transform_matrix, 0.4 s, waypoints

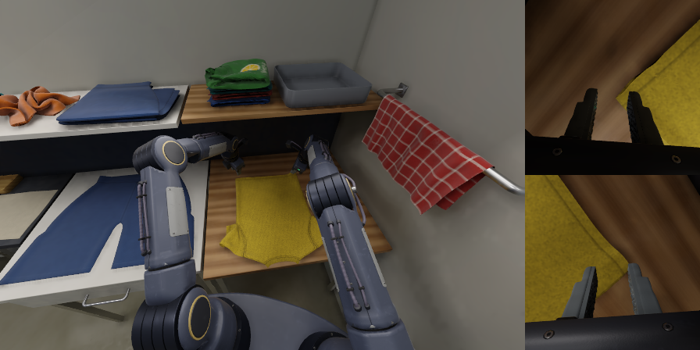R 722 34 844, 34 30 -89, 94 -20 29, 31. L 662 310 819, 28 3 -96, -50 -85 -17, 30. Base. Head 14 46. Camera 53 22 1469, 67 17 -72, 25 -97 0
right matrix: 0.094 0.937 0.337 0.722 0.933 -0.201 0.297 0.034 0.346 0.286 -0.893 0.844; gripper: 0.031
left matrix: 0.821 -0.500 0.275 0.662 -0.527 -0.849 0.029 0.310 0.219 -0.169 -0.961 0.819; gripper: 0.030
base: 0.000 0.000 0.000
head: 0.251 0.798

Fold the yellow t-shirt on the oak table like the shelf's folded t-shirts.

right matrix: 0.378 0.887 0.266 0.668 0.863 -0.441 0.247 0.034 0.336 0.136 -0.932 0.858; gripper: 0.034
left matrix: 0.961 -0.048 0.272 0.655 -0.069 -0.995 0.067 0.307 0.267 -0.083 -0.960 0.805; gripper: 0.033
head: 0.248 0.799
